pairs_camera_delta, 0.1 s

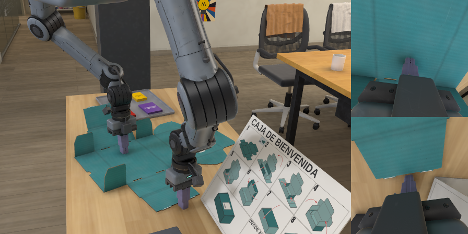R 23 253 1113, -1 91 42, 83 -23 51, 0. L -188 119 1389, 3 94 35, -83 22 -52, 0. Base. Camera 706, 2 -91 -42

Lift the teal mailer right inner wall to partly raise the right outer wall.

R: position x=-6 y=-2 z=+8 rotation rx=+1.5 ry=-0.6 rz=+1.3 grip=+1 | L: position x=-1 y=+7 z=+4 rotation rx=-0.2 ry=+0.0 rz=-0.2 grip=+5 | base forward=+0 left=+0 turn_left=+0.0
